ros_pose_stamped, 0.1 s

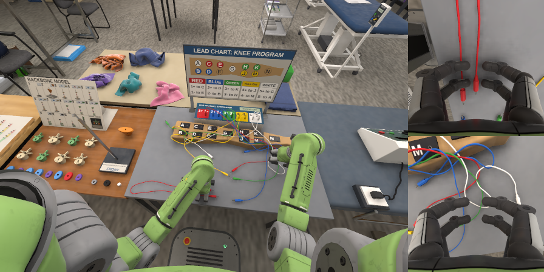R 491 -315 845, 26 -5 -97, -18 -98 0, 19, tips 18 -18 131, 18 18 131, -18 18 130, -18 -18 131. L 340 38 757, 0 0 -100, 100 0 0, 19, tips 18 17 130, 18 -18 130, -18 -17 130, -18 18 130. Base. Camera 103 7 1547, 57 6 -82, 11 -99 0
right_pose: {position: {x: 0.4908, y: -0.3146, z: 0.8447}, orientation: {x: 0.987, y: -0.088, z: 0.131, w: 0.013}}
right_gripper: {position: 0.0194}
right_thumb: {thumb_x: 0.0184, thumb_y: -0.0177, thumb_z: 0.1306}
right_index: {index_x: 0.0184, index_y: 0.0176, index_z: 0.1306}
right_middle: {middle_x: -0.0184, middle_y: 0.0181, middle_z: 0.1304}
right_ring: {ring_x: -0.0184, ring_y: -0.0178, ring_z: 0.1307}
left_pose: {position: {x: 0.3396, y: 0.0379, z: 0.7571}, orientation: {x: 0.707, y: 0.708, z: 0.000, w: 0.002}}
left_gripper: {position: 0.0186}
left_thumb: {thumb_x: 0.0182, thumb_y: 0.0171, thumb_z: 0.1303}
left_index: {index_x: 0.0184, index_y: -0.0175, index_z: 0.1301}
left_middle: {middle_x: -0.0184, middle_y: -0.0173, middle_z: 0.1303}
left_ring: {ring_x: -0.0184, ring_y: 0.0176, ring_z: 0.1303}
base: {forward: 0.0000, left: 0.0000, turn_left: 0.000}

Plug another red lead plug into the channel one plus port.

right_gripper: {position: 0.0190}
right_thumb: {thumb_x: 0.0184, thumb_y: -0.0181, thumb_z: 0.1306}
right_index: {index_x: 0.0184, index_y: 0.0180, index_z: 0.1305}
right_middle: {middle_x: -0.0184, middle_y: 0.0184, middle_z: 0.1308}
right_ring: {ring_x: -0.0184, ring_y: -0.0182, ring_z: 0.1302}
left_pose: {position: {x: 0.3388, y: 0.0391, z: 0.7552}, orientation: {x: 0.707, y: 0.707, z: 0.000, w: 0.001}}
left_gripper: {position: 0.0141}
left_thumb: {thumb_x: 0.0183, thumb_y: 0.0141, thumb_z: 0.1308}
left_index: {index_x: 0.0184, index_y: -0.0145, index_z: 0.1306}
left_middle: {middle_x: -0.0184, middle_y: -0.0138, middle_z: 0.1308}
left_ring: {ring_x: -0.0184, ring_y: 0.0141, ring_z: 0.1308}
base: {forward: -0.0001, left: 0.0001, turn_left: 0.000}
